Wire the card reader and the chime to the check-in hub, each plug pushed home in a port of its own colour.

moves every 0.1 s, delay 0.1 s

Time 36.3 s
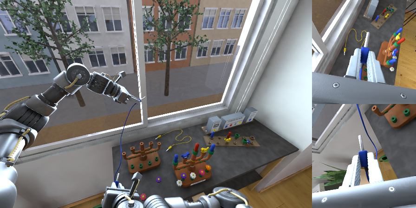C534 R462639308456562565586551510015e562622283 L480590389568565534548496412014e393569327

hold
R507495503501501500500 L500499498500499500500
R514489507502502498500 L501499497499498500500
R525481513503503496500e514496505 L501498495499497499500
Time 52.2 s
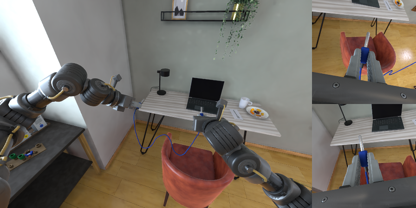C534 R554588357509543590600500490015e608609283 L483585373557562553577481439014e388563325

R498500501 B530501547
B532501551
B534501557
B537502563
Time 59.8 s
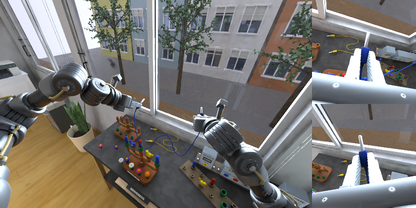C534 R554589357509543590600500490015e596620279 L483585372557562553577481439014e388563325

hold
hold
B500500499
B500500493
B500500482
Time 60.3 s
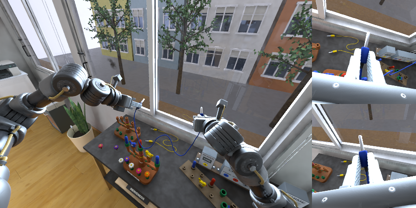C534 R554589357509543590600500490015e596620279 L483585372557562553577481439014e388563325

B500500468
R503500499 L503500500 B500500456
L504500500 B500500446
R503500499 B500500437
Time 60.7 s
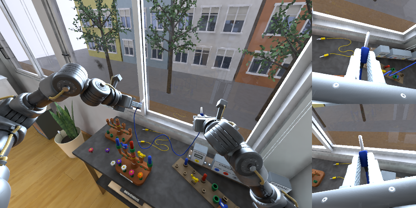C534 R554589356509543590599500490015e595620281 L483585373557562553577481439014e386563323

L502499499 B500500429
B500500424
R501500499 B500500422
B500500419
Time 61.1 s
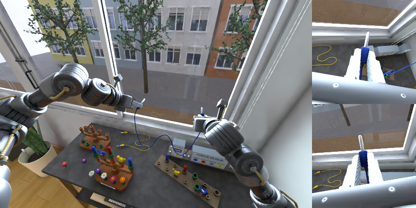C534 R554589356509543590600500490015e594621282 L484585372557562553577481439014e386563322

B500500421
B500500425
B500500430
B500500436
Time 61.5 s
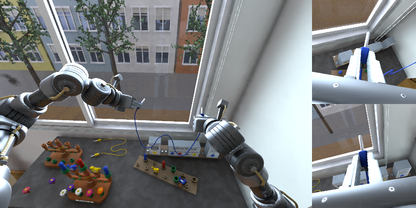C534 R554589356509543590600500490015e594621281 L484585372557563553577481439014e385563323

B500500446
R499499500 L499500500 B500500457
L498500500 B500500468
R497499500 B500500479
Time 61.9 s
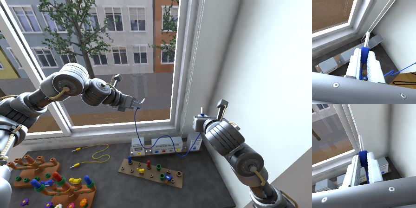C534 R554589356509543590600500490015e595621280 L483585373557563553577481439014e387563324

hold
R498500500 L497500499
hold
hold
